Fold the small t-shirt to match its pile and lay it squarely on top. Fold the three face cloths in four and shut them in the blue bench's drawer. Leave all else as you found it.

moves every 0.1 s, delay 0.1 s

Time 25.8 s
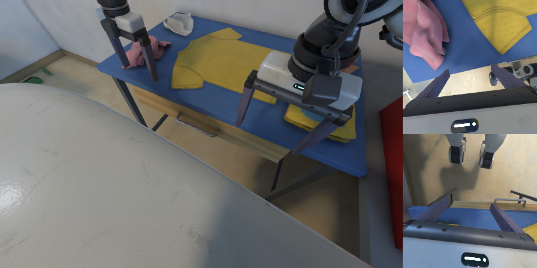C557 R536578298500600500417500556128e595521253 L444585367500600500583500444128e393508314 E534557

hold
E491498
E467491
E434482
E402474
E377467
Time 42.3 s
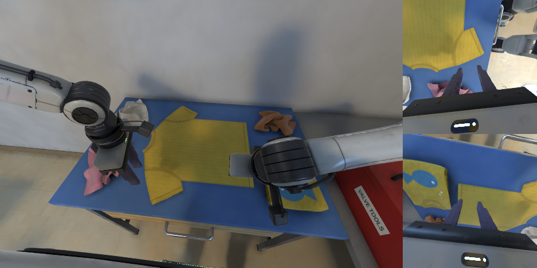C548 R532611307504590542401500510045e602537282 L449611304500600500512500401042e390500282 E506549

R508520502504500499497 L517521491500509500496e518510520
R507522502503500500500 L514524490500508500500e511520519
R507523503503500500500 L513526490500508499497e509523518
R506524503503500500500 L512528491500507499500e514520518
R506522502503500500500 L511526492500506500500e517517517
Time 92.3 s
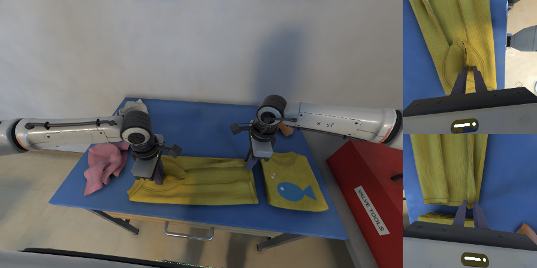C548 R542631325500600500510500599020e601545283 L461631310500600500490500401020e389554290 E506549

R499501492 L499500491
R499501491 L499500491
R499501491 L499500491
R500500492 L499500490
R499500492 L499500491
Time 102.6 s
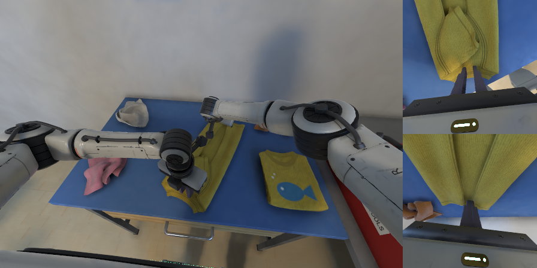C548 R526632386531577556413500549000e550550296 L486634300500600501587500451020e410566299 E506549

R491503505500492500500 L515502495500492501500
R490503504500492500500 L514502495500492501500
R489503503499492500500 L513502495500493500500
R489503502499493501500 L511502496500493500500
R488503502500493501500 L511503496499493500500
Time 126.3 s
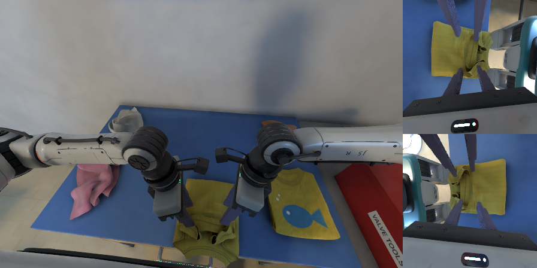C548 R515619280476595481532527591043e605545280 L489619279522596485513482403046e399565293 E506549

R503498519495515492500 L501499504503484506500
R503498519495514491500 L501499504503484505500
R502498519495514491500 L501498504503483505500
R502498519495514492503 L501498504502483506504e515497509
R502498519495514492500 L501498504502484506500
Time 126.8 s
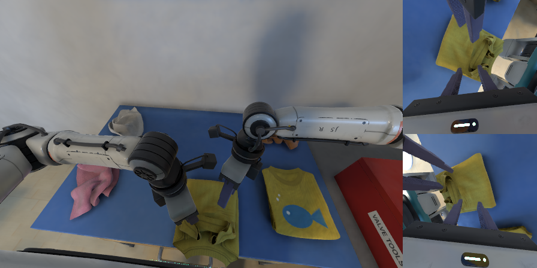C548 R516618291485596476560528575049e598542285 L490619281515599496545490411053e406566297 E506549

R502498519495514492500 L500499504503484505500
R501499517495514492500 L500500504503484505500
R500500514495514492500 L502499504503484505504
R498501510495514492500 L505500503501485504500e516494508
R496502506494513492500 L506502502499486502500e511490507
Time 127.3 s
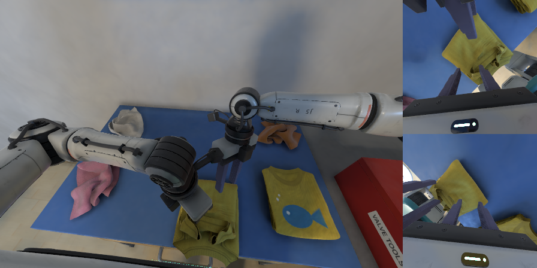C548 R516618300492595469581524554049e590541290 L491618283505600504570500428057e415565300 E506549

R493504503494513493500 L507503502499486501500e509495505
R492505501494513493500 L508503502499486500503
R492504501495513493500 L508504501498486501500
R492503501495513493500 L508504501498487501500
R492504500494513493500 L508504502499487500500
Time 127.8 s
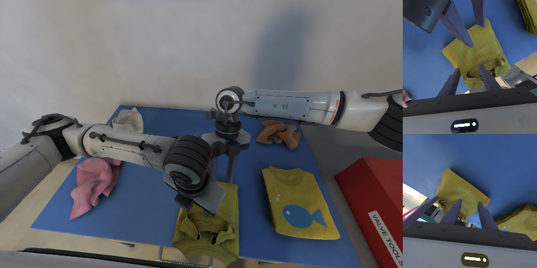C548 R512619301496591460594517529049e581542293 L495620284502600502586500449060e421564303 E506549

R491504500494513492500 L508503502499486500504
R491504501495512492500 L508503501499486501500e509497503
R491504501495513493500 L509503501499486501500e509492505
R493505500494513493500 L508504502499487501500e508495503
R493505499494512494500 L507505501499487500500e506502500
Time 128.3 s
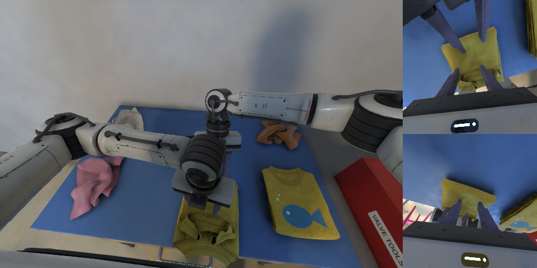C548 R508622301498587450600504504049e571545295 L499622285500600501596500473064e427564303 E506549

R494507500497508496500 L505506500499491500500e504504499
R497508500499504498500 L504508500499496500500
R498510499500502500500 L503508500500498500500
R498510499 L502509500500498500500
R499510499499501500500 L502509500500498500500
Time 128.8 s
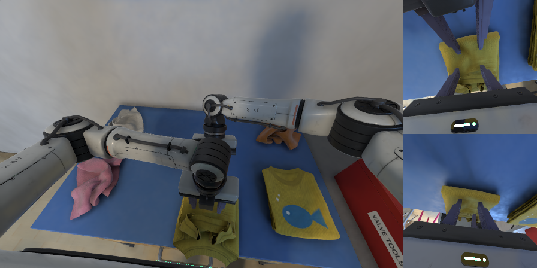C548 R506626301497584447600499493049e567548295 L501626285499600500599501485064e429566303 E506549

R499510499499502500500 L502509500500498499500
R499511498 L502509500500498499500
R499510499500502500500 L501509500500498500500
R499506499
hold
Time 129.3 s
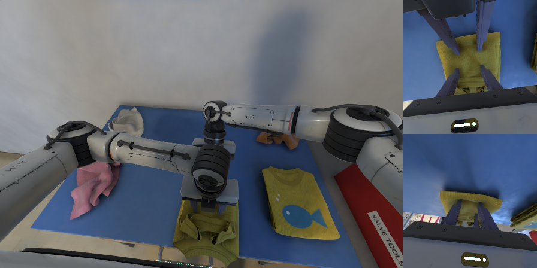C548 R505631300495584446599499490049e566551295 L502630285500600499599500489064e429568302 E506549

hold
hold
hold
L500501500
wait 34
R500502500 L500501500
R500503500 L500502500
R500503502
R500502505
R501502507
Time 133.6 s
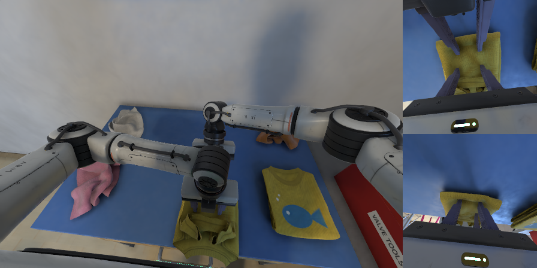C548 R505631301495584445599499490049e565552295 L502631285500600499599500489064e429569302 E506549

R501502509501500500500
R501502510502500500500 L500501499
R501502511
R502502512502500500500
R502502513
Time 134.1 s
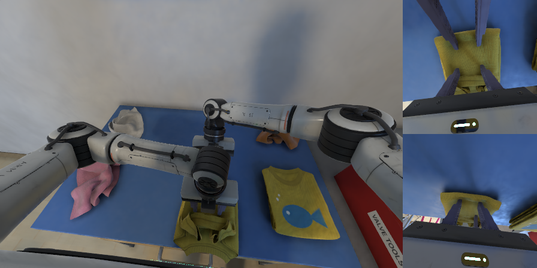C548 R505631304495584446599499490049e564552295 L502631285500600500599500489064e429569302 E506549

R502502514503500500500
R502502513 L500501499
R502502513
R502502514502500500500
R501502514 L500500500
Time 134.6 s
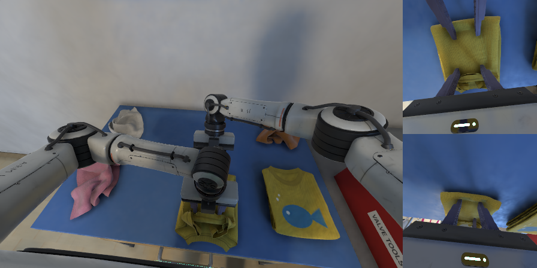C548 R506631310495585448599499490049e560552296 L502631285500600499599500489064e429569302 E506549

R501502514503500500500
R502502513
R502502513502500500500 L500500500
R502502512502500500500
R502502512 L500501499
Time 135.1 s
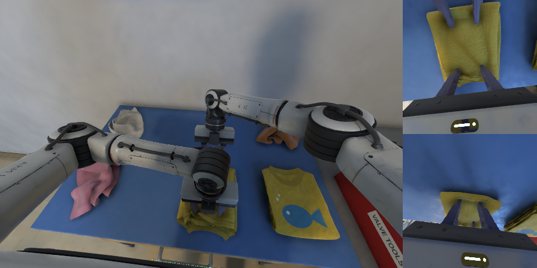C548 R507632317495586450599499490049e556552296 L502631285500600499599500489064e429569302 E506549

R501502512502500500500
R501502511
R501502510 L500500500
R501502509502500500500
R501502508
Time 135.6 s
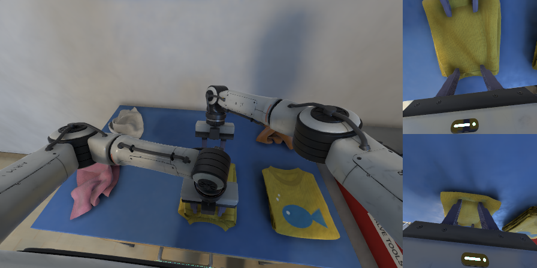C548 R507632322496587451599499489049e551552295 L502631284500600499599500489064e429569302 E506549

R501502508 L500500499
hold
hold
hold
hold
hold
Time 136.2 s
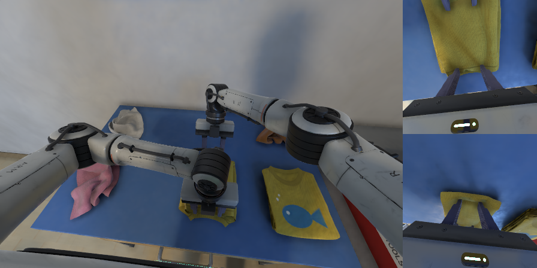C548 R507632325496588453599499489049e548552295 L502631284500600499599500489064e429569302 E506549

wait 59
R501495502501499500500 L499494499500501500500
R501488503502498500500 L499487499500502500500
R500485504502497501500 L497484500500503500500
R500486505501496501503 L495486501500505500500
R501490506502492502503 L492488506501508499500
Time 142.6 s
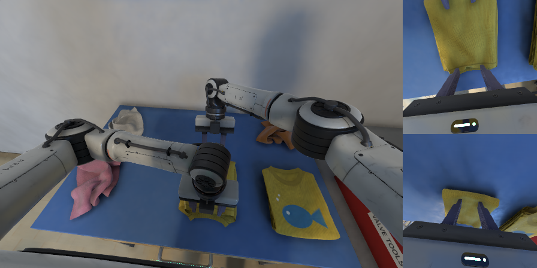C548 R508627326497589454600500493049e550549296 L501626284500600499599500485064e429567302 E506549

R502494508503486503500 L489490510502512498496
R502496511504484504500 L487492513502514498500
R501497512504484504500 L485493516502515498494
R502499512504483504500 L485493517502515498500
R502499512504483504500 L485493516502515498500
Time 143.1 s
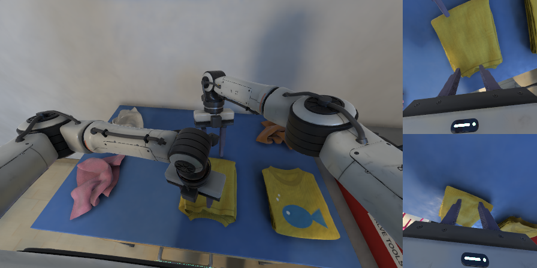C548 R509624331502592460598506519052e546547295 L494621290504600502592497462058e420562303 E506549

R502499512504484504500 L485492516502514498500
R502499513504484504503 L485493516502514498496
R501499513504484504500 L485493516502515498500
R501498512504484504500 L484493516503515498500
R502498512504484504500 L485492516503515498500
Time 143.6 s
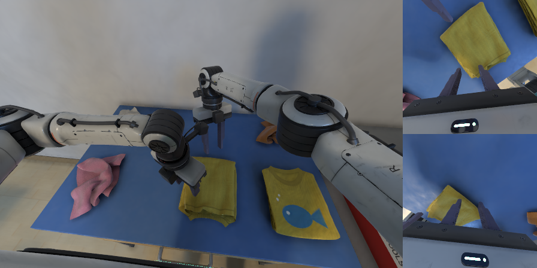C548 R509623338506595468587511548052e541546295 L486617299509599504578496438054e407557300 E506549

R502499513504484504500 L485493516502514498496
R501499513504484504500 L485493516502514498500
R501498512504483504500 L485493516502515498500
R501498512504483505500 L485492516502515498500
R501499513504484505500 L485493515502514498496e480490489
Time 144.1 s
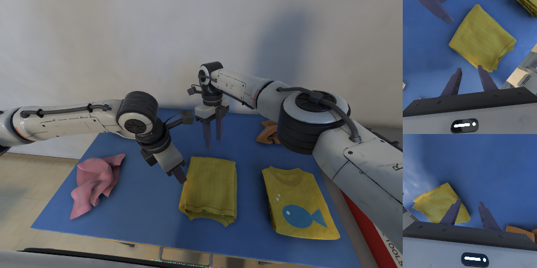C548 R510622344507597477566512574055e541544295 L478613308515599505558496419050e395552295 E506549

R501499513504484504503 L485493515502514497500
R501498512504484504500 L485493515502515498500
R501498512504484504500 L485492516502515498500
R501498513504484504504 L485492516502515498496
R500498513504484504500 L484493515502515498500
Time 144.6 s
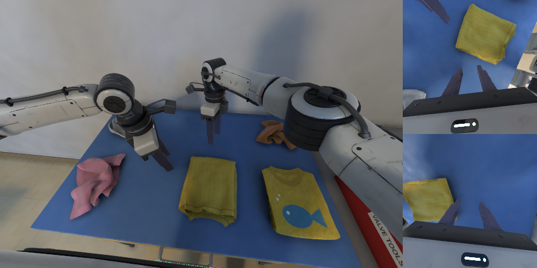C548 R511621351505599486540510591059e543543296 L470609316521598504533497406041e386548289 E506549

R500498513504484505500 L484493515503515498500
R500499512504484505500 L485493515503514498500
R501499511504485504500 L486493514502513498500
R500499507503490502500 L491496509501509498500
hold
